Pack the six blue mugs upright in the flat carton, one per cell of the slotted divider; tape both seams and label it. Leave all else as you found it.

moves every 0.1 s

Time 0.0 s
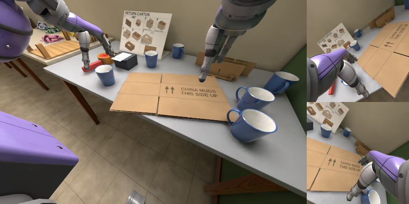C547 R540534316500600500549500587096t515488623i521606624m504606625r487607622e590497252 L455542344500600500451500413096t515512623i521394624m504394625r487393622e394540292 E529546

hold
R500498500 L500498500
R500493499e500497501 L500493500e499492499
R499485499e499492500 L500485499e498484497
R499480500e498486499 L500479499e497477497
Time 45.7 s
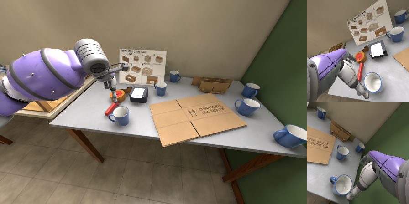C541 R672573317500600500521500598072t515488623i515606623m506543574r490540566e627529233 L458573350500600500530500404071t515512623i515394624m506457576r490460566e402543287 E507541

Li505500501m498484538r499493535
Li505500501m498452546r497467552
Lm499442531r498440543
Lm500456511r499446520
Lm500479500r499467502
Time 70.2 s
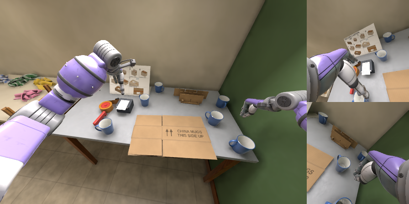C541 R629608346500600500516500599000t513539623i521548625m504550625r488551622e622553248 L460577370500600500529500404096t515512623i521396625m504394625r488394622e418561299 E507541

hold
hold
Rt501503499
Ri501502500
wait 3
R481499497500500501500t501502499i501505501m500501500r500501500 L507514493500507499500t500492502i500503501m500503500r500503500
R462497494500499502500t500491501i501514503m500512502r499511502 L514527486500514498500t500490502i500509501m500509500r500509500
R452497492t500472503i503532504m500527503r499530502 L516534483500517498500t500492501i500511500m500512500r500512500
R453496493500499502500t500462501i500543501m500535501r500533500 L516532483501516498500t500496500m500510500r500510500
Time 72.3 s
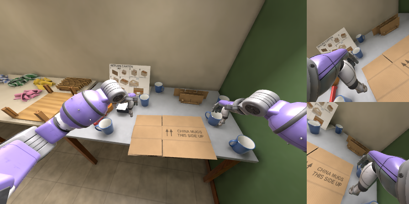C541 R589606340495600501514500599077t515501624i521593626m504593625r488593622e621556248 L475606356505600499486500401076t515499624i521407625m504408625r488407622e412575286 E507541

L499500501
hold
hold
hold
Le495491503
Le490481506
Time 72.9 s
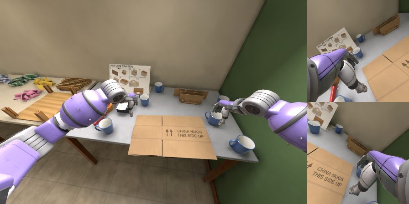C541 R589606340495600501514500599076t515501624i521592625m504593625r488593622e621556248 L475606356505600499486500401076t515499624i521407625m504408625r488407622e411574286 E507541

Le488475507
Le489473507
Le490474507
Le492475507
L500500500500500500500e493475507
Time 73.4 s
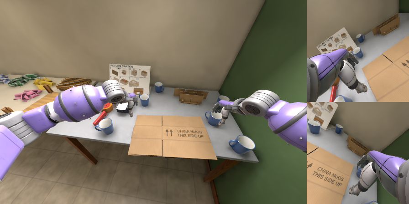C541 R589606340495600500514500599076t515501624i521592625m504593625r488593622e621556248 L475606356505600499487500401076t515499624i521407625m504408625r488407622e406560290 E507541

R500499500 Le495475507
Le497475506
Le498479505
hold
hold
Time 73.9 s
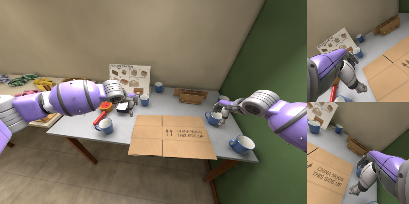C541 R589606340495600501514500599076t515501624i521592625m504593625r488593622e621556248 L475606356505600499487500401076t515499624i521407625m504408625r488407622e404550293 E507541

hold
hold
hold
hold
Re498508499
Re495516498
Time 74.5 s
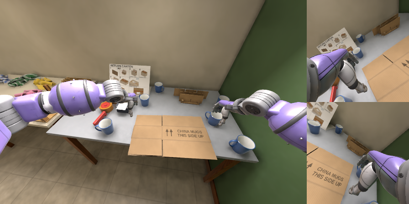C541 R589605340495600501514500599076t515501624i521592625m504593625r488593622e621557247 L475606356505600499487500401076t515499624i521407625m504408625r488407622e404550293 E507541

Re492521498
Re491522498
Re490524499
Re488524499
Re486525500
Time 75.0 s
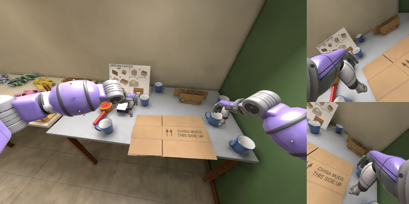C541 R589606340495600501514500599076t515501624i521592625m504593625r488593622e616569246 L475606356505600499486500401076t515499624i521407625m504408625r488407622e404550293 E507541

R500499500500500500500e487520500
Re492512501
hold
hold
hold
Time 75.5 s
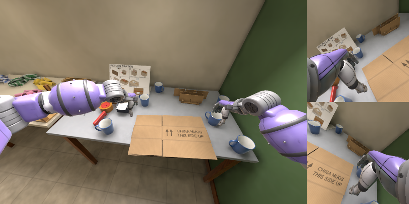C541 R589606340495600500514500599076t515501624i521592625m504593625r488593622e613575247 L475606356505600499486500401076t515499624i521407625m504408625r488407622e404550293 E507541

hold
R512517506500498501500t500507500i500495500m500495500r500496500 L488516500500497499500
R525533512500497502500 L477533499500494498500
R530540514500497503500t500506500i500495500m500495500r500496500 L473541499500493497500
R530539515501496503500t500506500i500495500m500495500r500496500 L474539500500493497500
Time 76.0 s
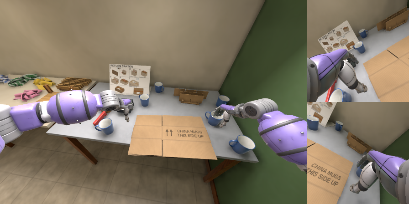C541 R599619345491600500509501600064t515508624i521587625m504587625r488588622e612577247 L466619356508600500495500400076t515499624i521407625m504408625r488407622e401554288 E507541

R526542513501497502500t500505500i500495500m500495500r500496500 L477541500500494498500e495511490
R520544510501498501500t500505500i500495500m500495500r500495500 L483543499500495498500e500512494
R511547505t500504500i500495500m500495500r500495500 L492547499
R503550502501499500500t500504500i500495500m500495500r500495500 L499550500
R498552500t500504500i500495500m500495500r500495500 L502551500
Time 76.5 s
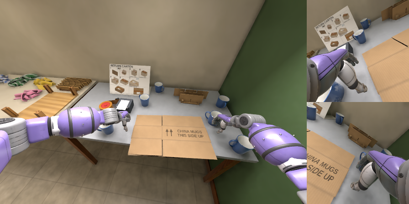C541 R606644348489599500506500600049t515515624i521578625m504579625r488581622e605582251 L461644356511599499500499400076t515499624i521407625m504408625r488407622e403563286 E507541

R498548500t500504500i500495500m500495500r500495500 L503548500
R498539500t500503500i500495500m500495500r500495500 L504539499
R498528500t500503500i500495500m500495500r500495500 L504528499e513514502
R499514500t500503500i500495500m500495500r500494500 L503515500
R500504500t500504500i500495500m500495500r500494500
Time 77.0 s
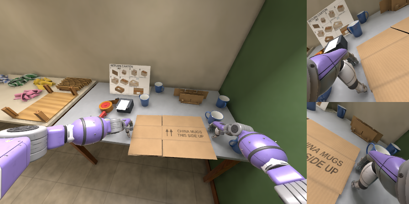C541 R605659348489599501506500600036t515520624i521570625m504571625r488572622e598587255 L462659356511599500500500400076t515499624i521407625m504408625r488407622e410572287 E507541

Ri500495500m500495500r500494500
Rt500504500i500495500m500495500r500494500
Rt500504500i500495500m500495500r500494500
Rt500504500i500495500m500495500r500494500
Rt500504500i500495500m500495500r500494500 L500501500
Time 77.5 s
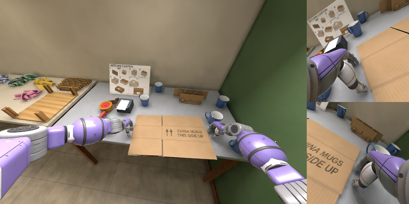C541 R605659348490599501506500600022t515526624i521563625m504563625r488563622e598587255 L462659356511599500500500400076t515499624i521407625m504408625r488407622e410572287 E507541

Rt500504500i500495500m500495500r500494500 L500502500
Rt500504500i500495500m500495500r500494500 L500502500
Rt500504500i500495500m500495500r500494500 L500502500
Rt500504500i500494500m500495500r500494500 L500503500
Rt500505500i500494500m500495500r500495499
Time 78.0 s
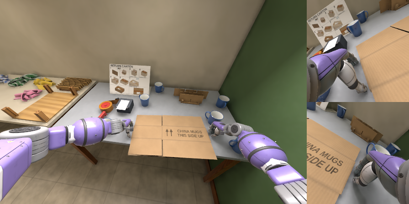C541 R605659348490599501506500600009t515532624i521555626m504556625r488553622e598587255 L462660356511599500500500400076t515499624i521407625m504408625r488407622e411573287 E507541

Rt500505500i500495500m500495500 L500502500
Rt500505500m500496500
Rt500505500m500497500r500499500 L500502500
Rt500505500
Rt500505500
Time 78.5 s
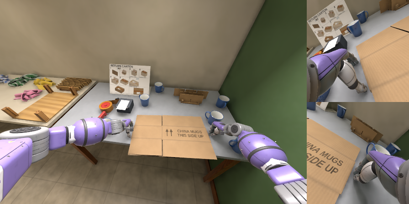C541 R605659348490599501506500600000t515538624i521551626m504551625r488551621e598587255 L462660356511599500500500400076t515499624i521407625m504409625r488407622e411573287 E507541

Rt500505500 L500502499m500498501
Rt501507498i499495498m500498499
Rt502515494i499490496m501496498
Rt501512495i499491496
Rt501506498i500495498m500499499 L500503500
Rt501502499i500497499m499500500
Rt500501499i500497499 Lm500497500
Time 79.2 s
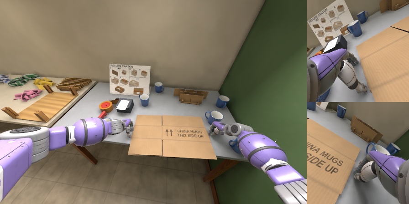C541 R605659348490599501506500600000t515542624i521551626m504549625r488551621e598587255 L462660356510599501500501400076t515499624i521407625m504409625r488407622e411573287 E507541

R498501500 L500502499
R493503501 L501501498
R488503501m501500500 L501500497499500500500m500497501
R485501501
R483499501
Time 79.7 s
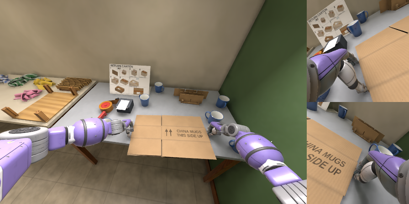C541 R601659349490599501506500600000t515541624i521551626m504549625r488551621e597588254 L462660355510599500500500400077t515499624i521407625m504406626r488407622e410573286 E507541

R481499501t501503499 L500501500
R480498502
R482494502 Lm500501500
R484490502 Lt507500501
R486487501500499503500 Lt509500501i504501501m500502500
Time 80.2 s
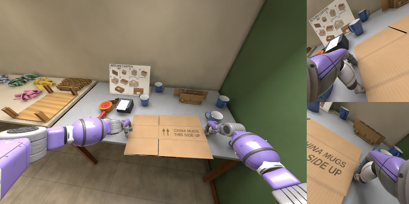C541 R595657349491600501507500600000t515540624i520550625m504549625r488551621e596589253 L460660356509600500502500400077t508498624i516407625m504406626r488407622e410573286 E507541

R488484501500499505500 Lt511501501i505502501
R489480502500499507500 Li507501501m500499500
R491478502500499509500i501499500 Lt508496501i505503501m500500499
R493478501500499512500 Lt507491501i504506501m500502500
R493477501501500515500 Lt507487501i504508501m500504500
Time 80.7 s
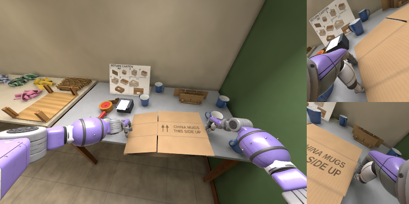C541 R594647349482598501506500600000t514540624i521550625m504549625r488551621e600587251 L460660356509600500502500400076t508497624i517407625m504406625r488407622e410573286 E507541

R491477501501500517500t500503499 Lr500504500
R486477501501499517500 Lt507492501i504507501r499500500
R479477502501499516500 L509502499500502497500t506498501i504505501r500499500
R473478502500499514500 L508502499500502495500t506501501i504504501
R468479502500499512500e500501499 L508502498500502493500t506502500i504503500m500499499
